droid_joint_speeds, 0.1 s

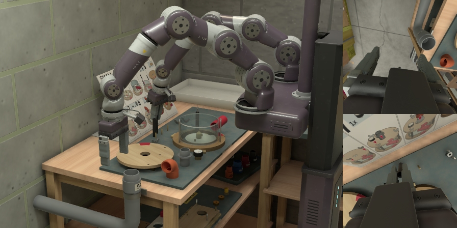R joints -13 59 16 67 -13 27 39, 589 -89 86, 21 -6 -98, -26 -97 0, 14. L joints 43 44 9 87 0 40 -43, 398 504 179, 0 0 -100, 0 -100 0, 94. Torso joints 803. Base. Camera -494 1801 876, 44 -83 -34, -88 -47 0

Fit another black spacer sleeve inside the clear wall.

[0.00, -0.21, 0.01, 0.15, 0.02, 0.05, -0.02, 1.00, 0.00, -0.01, 0.00, 0.01, 0.00, -0.01, -0.01, 0.00, 0.001, 0.000, 0.000, 0.00]
